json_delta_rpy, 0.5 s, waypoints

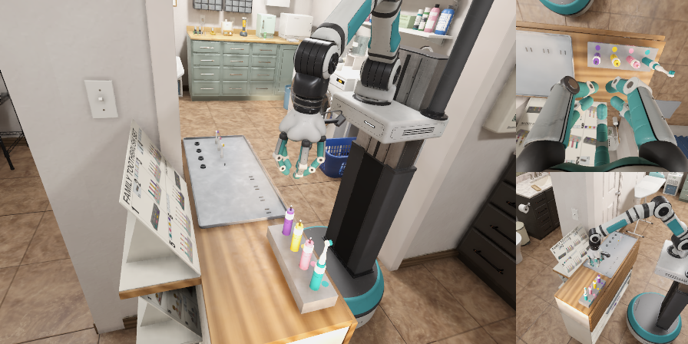R 567 338 276, 0 0 -100, 81 59 0, 30, tips 0 -23 146, 22 -7 147, 13 18 146, -13 19 146, -22 -7 147. Base. Camera 902 851 632, -35 -77 -53, -93 37 9

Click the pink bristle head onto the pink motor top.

{"arm": {"position": {"x": 5.4, "y": -198.4, "z": -43.0}, "rotation": {"roll": 0.0, "pitch": 0.4, "yaw": -1.3}, "thumb": {"thumb_x": 0.0, "thumb_y": -0.9, "thumb_z": 0.6}, "index": {"index_x": -0.1, "index_y": -0.3, "index_z": 0.1}, "middle": {"middle_x": 0.3, "middle_y": -0.2, "middle_z": -0.1}, "ring": {"ring_x": -0.5, "ring_y": 0.4, "ring_z": 0.6}, "little": {"little_x": -0.1, "little_y": -0.1, "little_z": 0.0}}, "base": {"forward": -0.2, "left": -0.2, "turn_left": 0.0}}
